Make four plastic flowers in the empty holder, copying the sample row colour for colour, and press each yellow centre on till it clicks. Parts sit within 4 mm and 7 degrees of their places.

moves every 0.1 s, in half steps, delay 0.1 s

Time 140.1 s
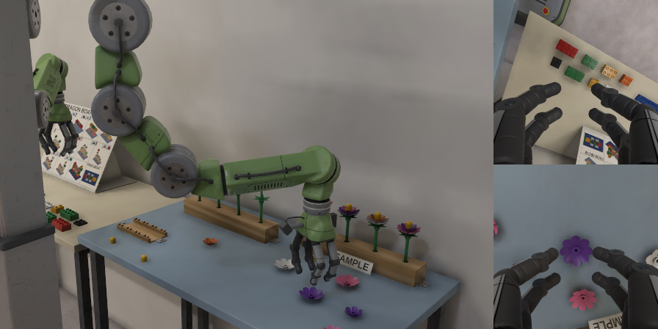C517 R539650542500600500453500588042t518471647i518529647m482529646r482471646e462587533 L353617679500600500404500528037t518526647i518474647m482475647r482526647e360571604

hold
hold
R497516500t500497500i500503500m500503500r500497500
R499536501t500492500i500508500m500507500r500492500
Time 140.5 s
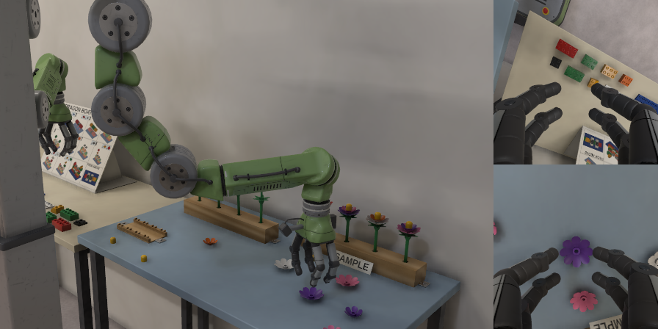C517 R539651542500600500453500588042t518471647i518529647m482529646r482471646e462588533 L353617679500600500404500528037t518526647i518474647m482475647r482526647e360571604

R499542501i500507500m500507500
R499536499
R499530499
R499524499
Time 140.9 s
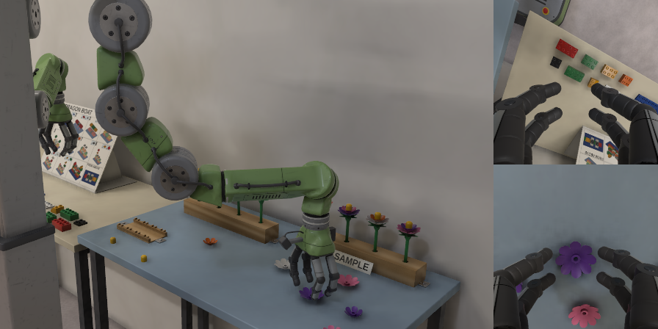C517 R539659542500600500453500588056t518464647i518536647m482536646r482464646e463589533 L353617679500600500404500528037t518526647i518474647m482475647r482526647e360571604

R497514500
hold
hold
hold
Rt500505500i500495500m500495500r500505500
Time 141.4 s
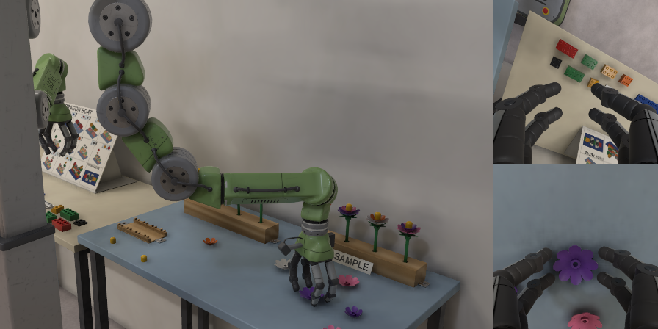C517 R539662542500600500453500588056t518464647i518536647m482536646r482464646e463589533 L353617679500600500404500528037t518526647i518474647m482475647r482526647e360571604

hold
Rt500505500i500495500r500505500
Rt500505500i500495500m500495500r500505500
Rt500505500i500495500m500495500r500505500
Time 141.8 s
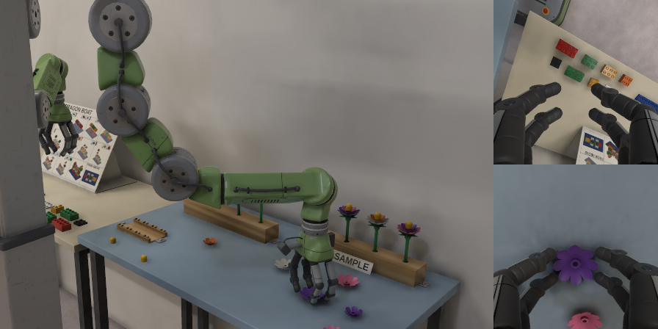C517 R539662542500600500453500588047t518469647i518531647m482532646r482468647e463589533 L353617679500600500404500528037t518526647i518474647m482475647r482526647e360571604

Rt500503499i500496499
Rt500503499i500495499m500496499r500504499
hold
R497482503500498500500i500496499
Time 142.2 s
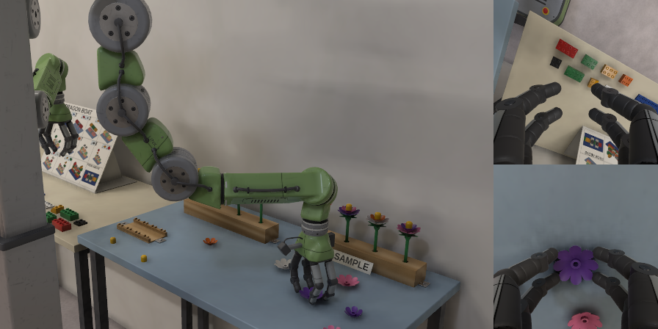C517 R539662542500600500453500588042t518471646i518529646m482529646r482471646e463589533 L353617679500600500404500528037t518526647i518474647m482475647r482526647e360571604

R493454510500496500500
R481438532500496500500
R464446565500494500500
R453458588500492500500
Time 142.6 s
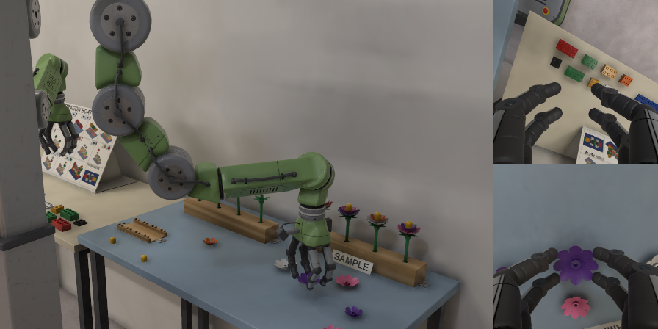C517 R536653547501600500451500587042t518471646i518529646m482529646r482471646e461589534 L353617679500600500404500528037t518526647i518474647m482475647r482526647e360571604

R449464595500492500500
R449466595501492501500
R449468595501492501500
R451468596501492501500
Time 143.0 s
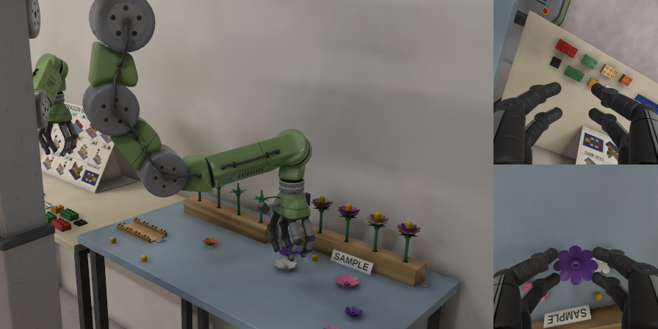C517 R526645567501600500446501584042t518471646i518529646m482529646r482471646e455588537 L353618679500600500404500528037t518526647i518474647m482475647r482526647e360571604

R451468596501492501500
R449468595501492501500
R449468595501492501500
R449468595501492501500
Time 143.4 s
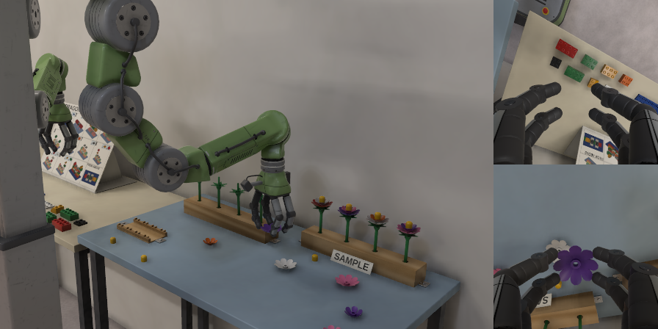C517 R515639587501600499441501581042t518471646i518529646m482529646r482471646e454587541 L353617679500600500404500528037t518526647i518474647m482475647r482526647e360571604

R451466596501492501500
R451466596501492501500
R449466595501492501500
R451466593501492501500
